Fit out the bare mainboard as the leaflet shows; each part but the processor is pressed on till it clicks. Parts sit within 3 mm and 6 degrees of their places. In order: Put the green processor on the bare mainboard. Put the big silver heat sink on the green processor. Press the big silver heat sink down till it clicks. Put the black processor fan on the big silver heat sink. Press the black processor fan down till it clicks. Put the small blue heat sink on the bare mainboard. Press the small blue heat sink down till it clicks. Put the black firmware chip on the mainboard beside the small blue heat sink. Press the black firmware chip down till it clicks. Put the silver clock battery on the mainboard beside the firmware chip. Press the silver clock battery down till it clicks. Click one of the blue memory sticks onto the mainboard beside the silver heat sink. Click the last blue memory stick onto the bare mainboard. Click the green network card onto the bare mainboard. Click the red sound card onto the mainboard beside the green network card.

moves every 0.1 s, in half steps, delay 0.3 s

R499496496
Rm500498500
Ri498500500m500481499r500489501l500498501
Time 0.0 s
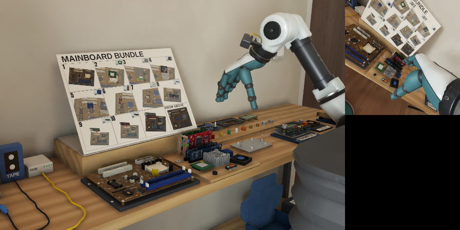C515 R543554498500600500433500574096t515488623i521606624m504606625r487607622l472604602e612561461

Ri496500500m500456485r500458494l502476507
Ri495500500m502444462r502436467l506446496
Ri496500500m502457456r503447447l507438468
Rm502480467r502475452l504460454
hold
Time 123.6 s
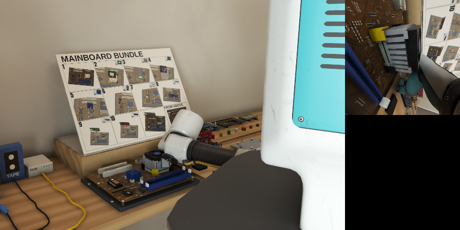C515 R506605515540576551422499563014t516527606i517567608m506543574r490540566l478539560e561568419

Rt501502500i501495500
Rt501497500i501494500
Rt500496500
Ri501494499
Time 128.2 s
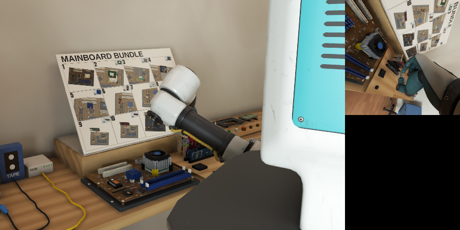C515 R513576494552579532450498587007t517529607i518557609m506544567r490542560l479540554e557570414

B512530530
B517541541
B518546545
B517542541
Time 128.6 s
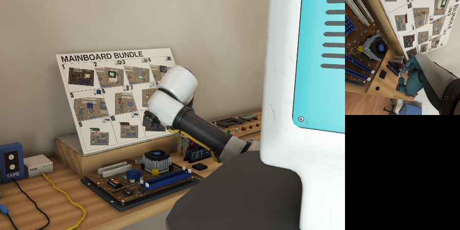C515 R507576491551579533448498585008t517528606i518557609m506544568r490542560l479540554e548570410

B512531531
B506514516
hold
hold
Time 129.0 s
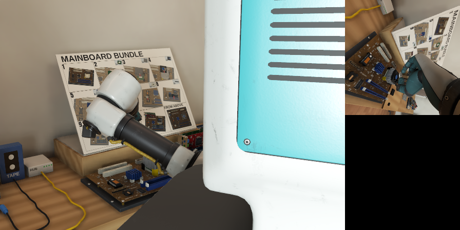C515 R470576471548579539438498578008t517528606i518557609m506544568r490542560l479540554e525570399

hold
hold
hold
hold
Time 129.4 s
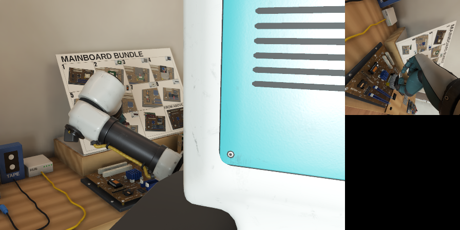C515 R470576471546579540437498577008t517528606i518557609m506544568r490542560l479540554e525570399

hold
hold
hold
hold
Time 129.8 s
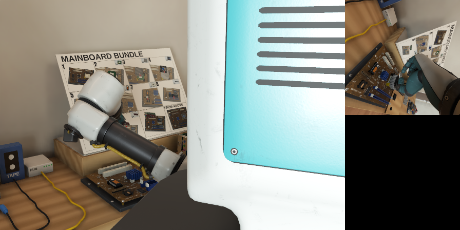C515 R468576469547579540437498577008t517528606i518557609m506544568r490542560l479540554e524570398

R505514483
R511536466502500499500
R519562451
R523574445501500497500
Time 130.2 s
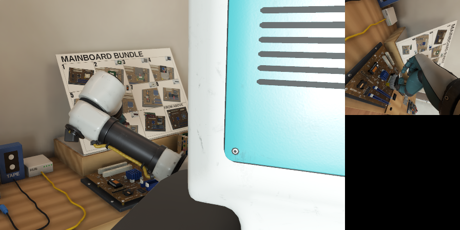C515 R468576470546579540437498577008t517528606i518557609m506544568r490542560l479540554e525570398

R522572450501500497500
R516562462
R507544478
R503532490
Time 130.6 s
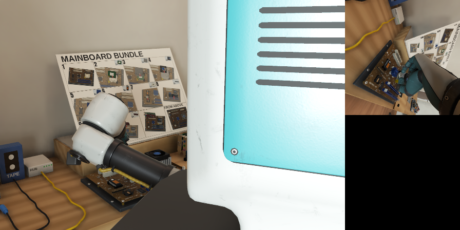C515 R472589460548578540437498577008t517528606i518557609m506544568r490542560l479540554e532575385

R499514496
R499504498
hold
hold
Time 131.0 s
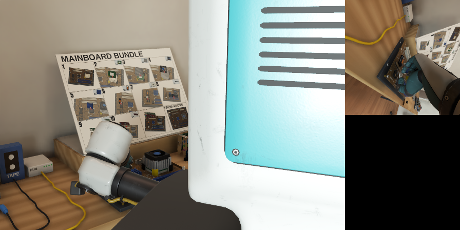C515 R474598457548578541437498577008t517528606i518557609m506544568r490542560l479540554e534575381

R500500500
R500502500
R500504500
R500504500
R499504498
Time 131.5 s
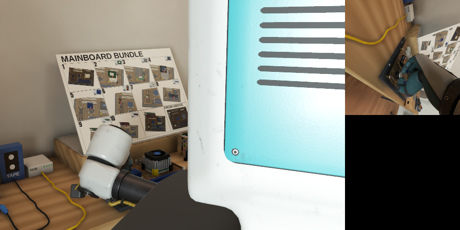C515 R474599457548578541437498577008t517528606i518557609m506544568r490542560l479540554e534575382

R499502498
hold
hold
Rt500501500i500498499
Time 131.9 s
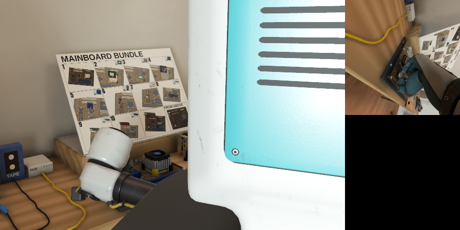C515 R474600457548578541437498577007t517528606i518557609m506544568r490542560l479540554e535575382

Rt501500500i500499500
Rt500498500i500502500
Rt499495500i499505500
Rt499495500
